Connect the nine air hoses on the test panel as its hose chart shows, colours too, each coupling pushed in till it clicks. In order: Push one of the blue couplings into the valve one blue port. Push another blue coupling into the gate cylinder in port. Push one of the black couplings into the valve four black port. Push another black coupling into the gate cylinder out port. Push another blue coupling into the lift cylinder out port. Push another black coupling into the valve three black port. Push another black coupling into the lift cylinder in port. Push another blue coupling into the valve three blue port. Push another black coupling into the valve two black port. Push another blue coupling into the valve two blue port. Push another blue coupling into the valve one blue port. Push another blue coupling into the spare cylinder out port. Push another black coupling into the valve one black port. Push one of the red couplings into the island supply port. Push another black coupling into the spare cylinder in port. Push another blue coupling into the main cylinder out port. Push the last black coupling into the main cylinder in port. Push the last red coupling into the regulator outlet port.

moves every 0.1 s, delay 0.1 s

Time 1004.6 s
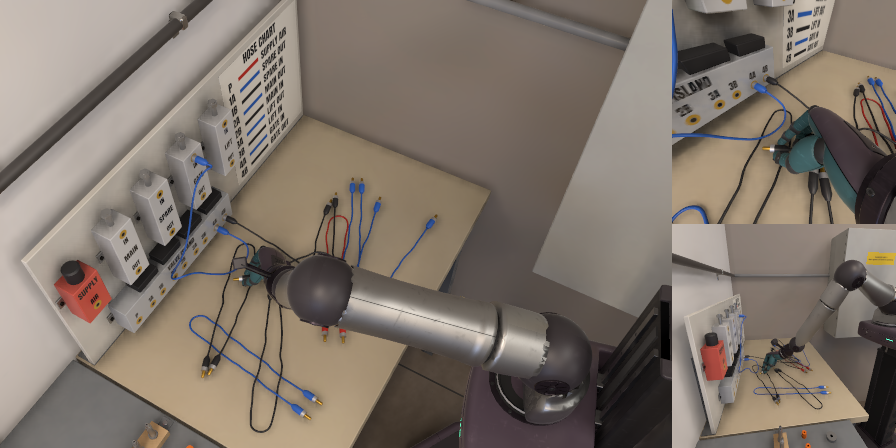C553 R453815450444583508514500599003t515533625i516558627m506544572r490541564l478540558e498700373

Rt500502499i500497499
Rt501500500i500501500
Rt500498500i500502500
Rt500496500i500504500
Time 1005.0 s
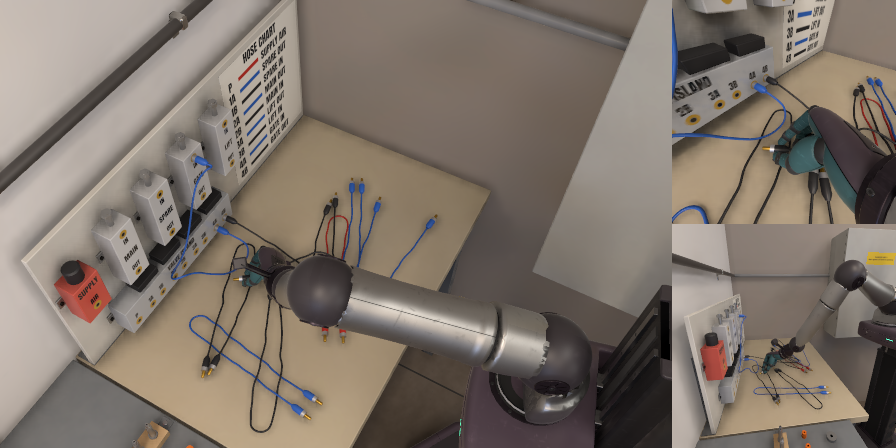C553 R453815450445583508514500599004t515532625i516559627m506544572r490541564l478540558e498700373

Rt500494500i499507499r500500501
Rt500495499i499505499m500500501l500499501
Rt500498499i499502499m500500502r500500502
Rt500502500i500499500
